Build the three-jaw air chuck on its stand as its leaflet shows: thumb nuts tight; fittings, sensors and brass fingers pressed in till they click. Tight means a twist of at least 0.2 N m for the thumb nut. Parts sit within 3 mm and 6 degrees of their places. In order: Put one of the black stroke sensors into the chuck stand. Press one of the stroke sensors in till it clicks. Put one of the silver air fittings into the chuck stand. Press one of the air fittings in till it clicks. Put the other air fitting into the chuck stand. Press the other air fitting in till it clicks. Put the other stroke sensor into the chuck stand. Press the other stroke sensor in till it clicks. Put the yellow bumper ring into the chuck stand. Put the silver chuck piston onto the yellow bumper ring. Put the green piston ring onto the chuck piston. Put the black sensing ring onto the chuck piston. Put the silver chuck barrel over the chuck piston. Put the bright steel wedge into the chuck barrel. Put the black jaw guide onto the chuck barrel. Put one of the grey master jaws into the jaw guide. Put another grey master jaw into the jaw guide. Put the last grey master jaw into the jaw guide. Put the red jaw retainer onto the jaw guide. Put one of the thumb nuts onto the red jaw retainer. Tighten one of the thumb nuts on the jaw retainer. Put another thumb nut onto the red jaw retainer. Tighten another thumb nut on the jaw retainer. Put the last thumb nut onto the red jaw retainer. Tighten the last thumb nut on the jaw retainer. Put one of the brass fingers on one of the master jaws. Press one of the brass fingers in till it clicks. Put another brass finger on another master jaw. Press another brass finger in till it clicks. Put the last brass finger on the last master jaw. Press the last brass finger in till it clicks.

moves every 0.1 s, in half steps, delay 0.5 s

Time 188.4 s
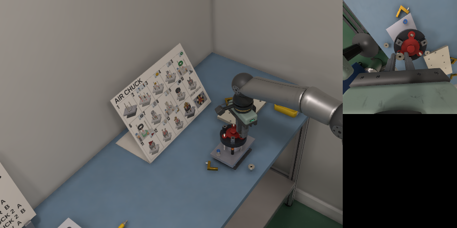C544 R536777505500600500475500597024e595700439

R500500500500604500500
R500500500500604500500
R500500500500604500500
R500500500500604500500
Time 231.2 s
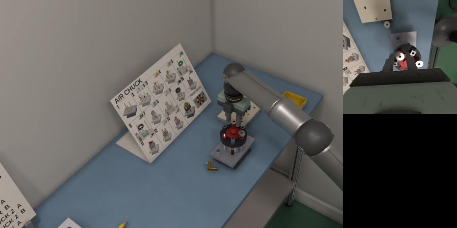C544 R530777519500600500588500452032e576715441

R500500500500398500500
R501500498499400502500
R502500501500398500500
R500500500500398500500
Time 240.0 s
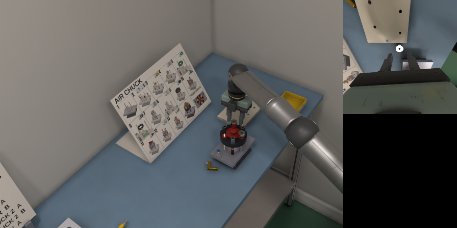C544 R534800541495600492584500446041e575736463

R500530500
R499536502
R502532501
R502522501502500501500
R500510500502500501472
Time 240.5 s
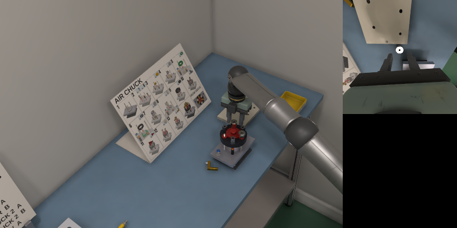C544 R534801541495600493584500446041e575736463

hold
R500502500
hold
R500498500
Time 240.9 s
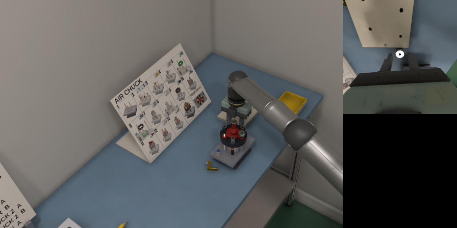C544 R534808541495600493584500446041e574738464

R500478500
R500454500
R500424500500496500500
R498406496500488500500
R497406489502470501500
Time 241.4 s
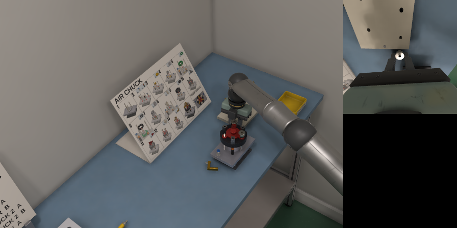C544 R534809541495600493584501446023e574738463

R493418484503450502500
R491438480505442503500
R491456480505440503500
R492466479506438501500
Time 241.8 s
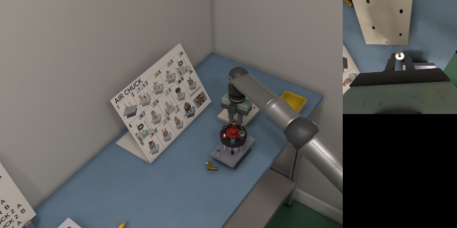C544 R534796541495600493585501448023e577734463

R491472480504438500500
R490476478504438500500
R491480480504438500500e498484477
R492482479504438500500
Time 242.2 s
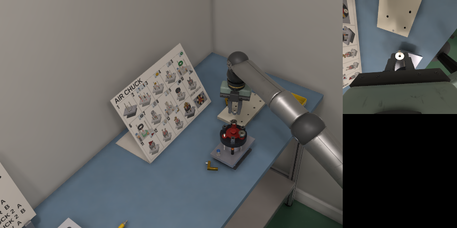C544 R533780537495600495599504483023e579728461

R491486480504438500500
R492488479504438500500
R492488479506438499500
R493490481504438498500
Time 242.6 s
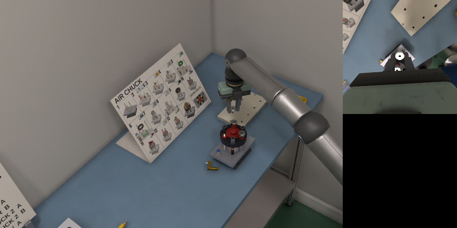C544 R531774533497600497595504532023e579723457

R491490480504438498500
R492492479503438499500
R490490478503438499500
R491492480504438498500
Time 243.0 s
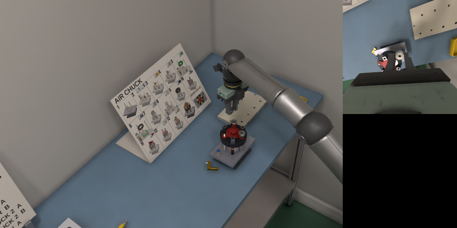C544 R529771528498600499569502572023e580719453

R491492480504438498500
R492492479502438497500
R492492479502438497500
R491492480502438497500e502488482
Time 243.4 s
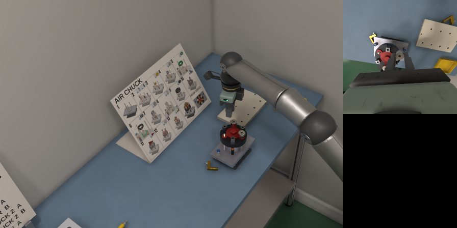C544 R527769523499600501527499596023e581715450

R493492481502438497500e502490485
R491496480503438495500
R492496479503438495500
R492498479503438495500
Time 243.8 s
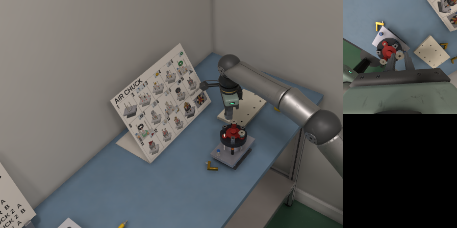C544 R525767519500600503479497598023e583712447

R491504480503438495500
R492514479500438496500
R491524480500442496500
R496532488502462497500
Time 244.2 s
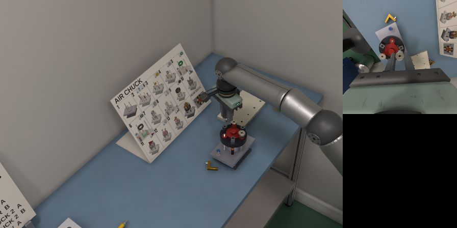C544 R523766514501600506436496577023e584710444

R497532493501482498500
R499518497500492500500
hold
hold
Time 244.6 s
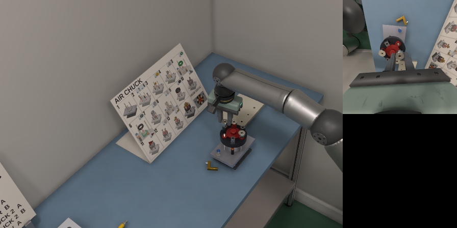C544 R521768510502600508407499538023e585707442

hold
R500506500
R500512500499500497500
R500514500
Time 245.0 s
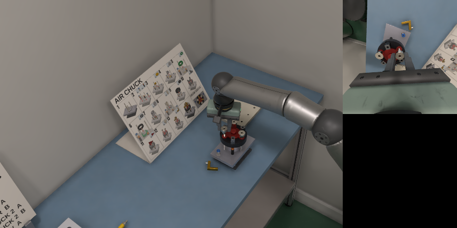C544 R521773508502600509403500524023e586707442

R500512500
R500510500
R500508500
hold
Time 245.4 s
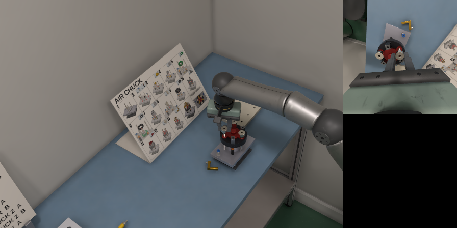C544 R521774508502600508403500524023e585707442

hold
R500502500500500500510
R500502500500500500509
hold
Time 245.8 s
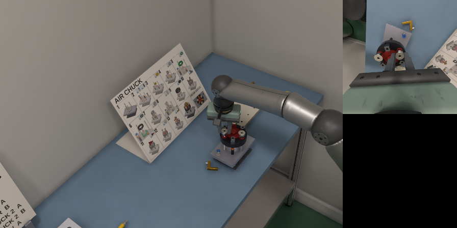C544 R521777508503600508403501524023e585708442

R500500500
R499500497494500501500
R497502493485500505500
R499502494485480505500
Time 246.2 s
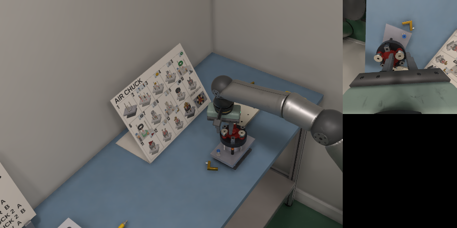C544 R521777508503600508403501524032e585708442

R499500497492442502500
R498498499500416500500e506500509
R500500500500410500500
R500500500500430500500
